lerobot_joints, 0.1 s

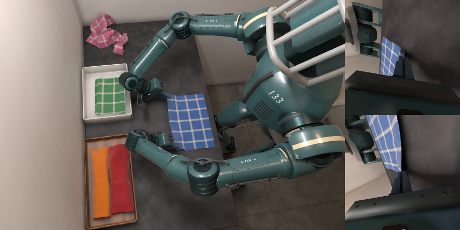R joints 70 29 -92 68 111 -108 -47, 387 -178 31, -75 4 -66, 66 0 -75, 3. L joints 86 5 -125 59 -37 91 130, 387 52 32, -74 -4 -68, 68 0 -74, 2. Torso joints 324. Camera 511 372 1063, -12 -40 -91, -99 15 6
{"right_j1.pos": 70.1, "right_j2.pos": 28.7, "right_j3.pos": -92.2, "right_j4.pos": 67.6, "right_j5.pos": 111.5, "right_j6.pos": -108.1, "right_j7.pos": -47.5, "right_grip.pos": 2, "left_j1.pos": 86.3, "left_j2.pos": 5.5, "left_j3.pos": -125.5, "left_j4.pos": 58.7, "left_j5.pos": -37.2, "left_j6.pos": 91.1, "left_j7.pos": 130.3, "left_grip.pos": 2, "t1.pos": 323.8}

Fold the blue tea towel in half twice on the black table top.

{"right_j1.pos": 70.5, "right_j2.pos": 26.8, "right_j3.pos": -92.1, "right_j4.pos": 63.7, "right_j5.pos": 110.7, "right_j6.pos": -108.9, "right_j7.pos": -49.4, "right_grip.pos": 4, "left_j1.pos": 85.3, "left_j2.pos": 3.9, "left_j3.pos": -125.4, "left_j4.pos": 54.0, "left_j5.pos": -37.3, "left_j6.pos": 93.4, "left_j7.pos": 128.5, "left_grip.pos": 0, "t1.pos": 323.8}
